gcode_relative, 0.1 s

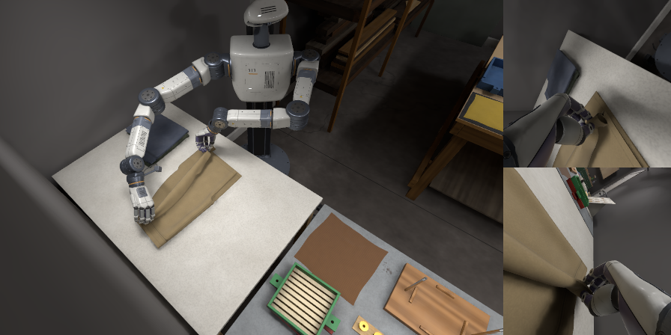R 729 -503 50, 43 -21 -88, 74 64 21, 1, tips 18 46 120, 25 63 126, 4 61 125, -12 56 122, -28 57 109. L 376 -270 63, 37 -11 -92, 68 70 19, 0, tips 19 -47 122, 22 -61 127, 4 -52 124, -13 -49 122, -28 -51 109. Base. Camera 1258 -69 1061, -61 1 -80, 3 100 -2

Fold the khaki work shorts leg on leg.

T1 G91 G1 X0.4 Y0.2 Z0.4 A0.0 B0.0 C0.0 S0.5
T2 G91 G1 X1.3 Y1.0 Z1.4
